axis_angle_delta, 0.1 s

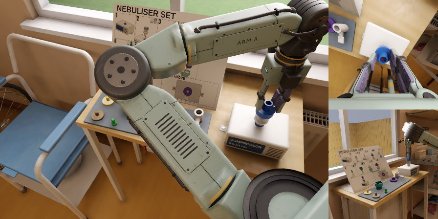R 423 -284 161, 0 0 -100, -57 -82 0, 35. Camera 251 179 647, 53 -37 -77, -61 -79 -4

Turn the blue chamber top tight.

position: 0.0 0.0 0.0; rotation: -0.01 0.00 1.00 30.2
